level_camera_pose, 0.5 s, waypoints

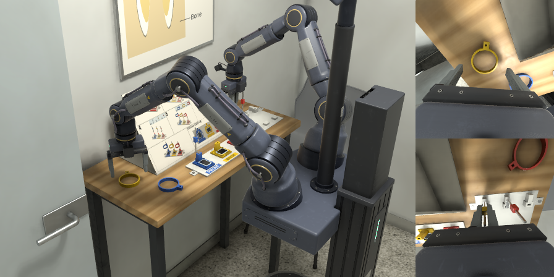R 104 934 1901, 0 100 0, 64 0 77, 11. L -265 957 1459, 0 100 0, 95 0 30, 100. Base. Camera 1868, 0 50 87, 100 0 0
R526734725500600500564500577011 L434739615500600500595500530100 B500500500

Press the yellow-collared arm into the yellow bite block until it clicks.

R522725714500600500564500577000
